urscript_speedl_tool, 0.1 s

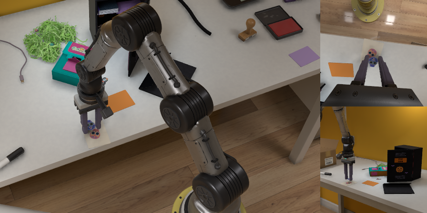R -93 1208 888, -1 100 0, -88 -1 -48, 28. Camera 1238, 6 78 63, 100 -8 0

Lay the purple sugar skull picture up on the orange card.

speedl(in_tool([-0.085, -0.193, -0.002, 0.00, 0.00, 0.00]), a=5)
rq_move(174)
